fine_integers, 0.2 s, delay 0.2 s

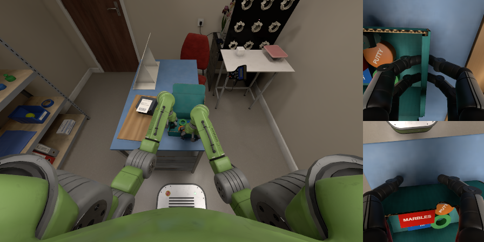R 438 -47 868, 1 15 -99, 7 99 15, 60, tips 18 -43 149, 18 33 148, -18 54 148, -18 -56 148. L 516 77 876, 2 0 -100, 7 100 0, 2, tips 19 10 143, 18 -8 141, -18 -8 142, -18 10 143. Base. Head 0 57. Camera 100 0 1574, 54 0 -84, 0 -100 0
43768,-4727,86761,1160,31244,2414,5965,1812,-4284,14872,1842,3281,14805,-1842,5418,14839,-1842,-5640,14821,51648,7736,87555,1148,31193,-64,231,1861,1028,14273,1842,-804,14134,-1842,-839,14190,-1842,999,14252,0,0,0,16,9984

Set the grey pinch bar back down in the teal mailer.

43954,-4822,89207,1171,31291,1851,5929,1807,-4265,14873,1842,3318,14810,-1842,3301,14816,-1842,-3275,14780,51608,7790,86996,1157,31227,-64,0,1855,-1141,13070,1842,2217,12138,-1842,2262,12165,-1842,-2311,12039,-5,5,2,12,9984
